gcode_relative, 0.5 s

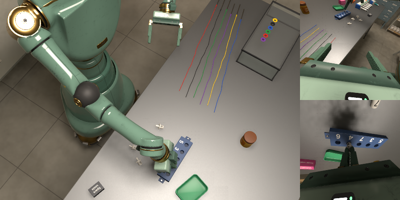R 699 -181 52, 37 24 -90, -55 84 0, 4. L 341 173 126, 51 -71 -48, -81 -58 -1, 110. Camera 828 -529 1376, -26 33 -91, 75 66 3

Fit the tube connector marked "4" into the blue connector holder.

T1 G91 G1 X-0.1 Y-0.1 Z-2.7 A0.0 B0.0 C0.0 S0.3
